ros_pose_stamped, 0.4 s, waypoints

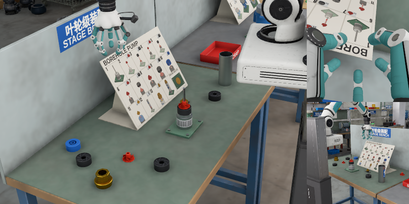R 664 -17 308, 1 0 -100, 76 65 1, 65, tips 0 -41 147, 38 -13 146, 24 33 147, -23 33 146, -39 -13 146. Base. Camera 9 1422 951, 29 -82 -49, -95 -30 -5
pose: {position: {x: 0.6636, y: -0.0169, z: 0.3075}, orientation: {x: 0.417, y: 0.909, z: 0.002, w: 0.003}}
gripper: {position: 0.0650}
thumb: {thumb_x: 0.0000, thumb_y: -0.0409, thumb_z: 0.1466}
index: {index_x: 0.0380, index_y: -0.0125, index_z: 0.1464}
middle: {middle_x: 0.0238, middle_y: 0.0326, middle_z: 0.1466}
ring: {ring_x: -0.0234, ring_y: 0.0329, ring_z: 0.1463}
little: {little_x: -0.0387, little_y: -0.0126, little_z: 0.1464}
base: {forward: 0.0000, left: 0.0000, turn_left: 0.000}

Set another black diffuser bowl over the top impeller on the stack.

pose: {position: {x: 0.6658, y: 0.0091, z: 0.3131}, orientation: {x: 0.393, y: 0.920, z: 0.001, w: 0.001}}
gripper: {position: 0.0760}
thumb: {thumb_x: 0.0000, thumb_y: -0.0474, thumb_z: 0.1466}
index: {index_x: 0.0451, index_y: -0.0151, index_z: 0.1464}
middle: {middle_x: 0.0278, middle_y: 0.0382, middle_z: 0.1467}
ring: {ring_x: -0.0279, ring_y: 0.0385, ring_z: 0.1463}
little: {little_x: -0.0453, little_y: -0.0151, little_z: 0.1464}
